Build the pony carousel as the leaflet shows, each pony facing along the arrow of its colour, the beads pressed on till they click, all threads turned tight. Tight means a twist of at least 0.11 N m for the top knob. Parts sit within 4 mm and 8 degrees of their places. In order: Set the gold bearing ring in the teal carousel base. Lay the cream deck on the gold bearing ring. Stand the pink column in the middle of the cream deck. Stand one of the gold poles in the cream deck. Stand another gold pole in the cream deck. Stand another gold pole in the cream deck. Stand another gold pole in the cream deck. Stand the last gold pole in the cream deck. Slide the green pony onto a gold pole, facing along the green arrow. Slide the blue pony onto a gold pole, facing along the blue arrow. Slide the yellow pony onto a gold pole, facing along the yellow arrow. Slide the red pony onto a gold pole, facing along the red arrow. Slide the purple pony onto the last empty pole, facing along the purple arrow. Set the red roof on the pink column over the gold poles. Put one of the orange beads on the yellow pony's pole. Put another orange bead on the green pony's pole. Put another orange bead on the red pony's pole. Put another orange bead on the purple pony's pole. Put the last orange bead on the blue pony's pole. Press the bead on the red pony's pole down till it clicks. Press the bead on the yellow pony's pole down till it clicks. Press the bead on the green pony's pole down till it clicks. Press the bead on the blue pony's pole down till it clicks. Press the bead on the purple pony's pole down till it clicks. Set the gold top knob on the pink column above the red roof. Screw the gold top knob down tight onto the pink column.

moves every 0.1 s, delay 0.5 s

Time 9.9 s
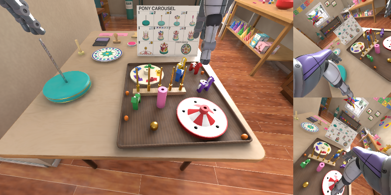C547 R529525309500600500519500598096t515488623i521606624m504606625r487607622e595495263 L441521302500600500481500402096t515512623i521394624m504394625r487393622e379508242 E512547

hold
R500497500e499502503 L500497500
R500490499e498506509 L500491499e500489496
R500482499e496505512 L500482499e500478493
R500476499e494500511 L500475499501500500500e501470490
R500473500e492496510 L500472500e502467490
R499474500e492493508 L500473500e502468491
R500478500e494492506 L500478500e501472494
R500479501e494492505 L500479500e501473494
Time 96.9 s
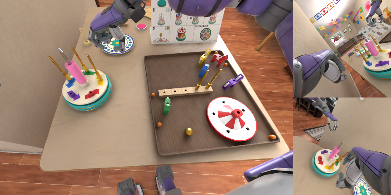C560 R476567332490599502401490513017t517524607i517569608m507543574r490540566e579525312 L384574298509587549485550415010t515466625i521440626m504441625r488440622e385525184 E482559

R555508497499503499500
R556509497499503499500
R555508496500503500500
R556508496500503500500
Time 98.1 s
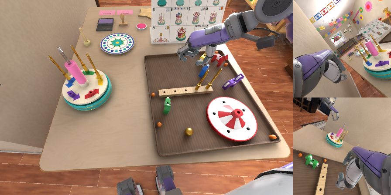C560 R545577328491600503404490525017t517524607i517569608m507543574r490540566e623525268 L384574298509587549485550415010t515466625i521440626m504441625r488440622e385525184 E482559

R500500500
hold
R500500500t500502500i500497500
R500503500t501505500i501494500
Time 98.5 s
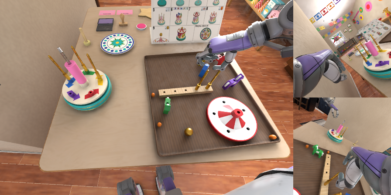C560 R558582328490599503404490528017t517524607i517569608m507543574r490540566e625524261 L384574298509587549485550415010t515466625i521440626m504441625r488440622e385525184 E482559

R500507500
R500510500i501494500
R500512500t500502500i501494500
R500511500t500502500i501494500
R500509500t500503500i501494500
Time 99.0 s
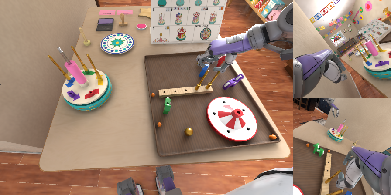C560 R558582328491600503404490528016t517525607i517568608m507543574r490540566e625524261 L384574298509587549485550415010t515466625i521440626m504441625r488440622e385525184 E482559

R500507500t500504500i501494500
R500505500t499504500i500494500
Rt500504499i500496499
Rt500500499i500499499
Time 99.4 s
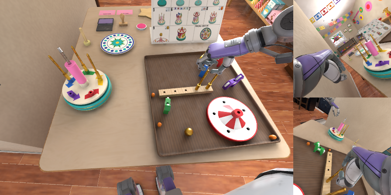C560 R558586328491600503404490528007t518530607i518560608m507543574r490540566e625525262 L384574298509587549485550415010t515466625i521440626m504441625r488440622e385525184 E482559

Rt501502498i501497497m500500499r500500498
Rt501503498i501496497m500500497r500500497
Rt501504498i501495497r500500497
Rt500503499m500500497r500500497
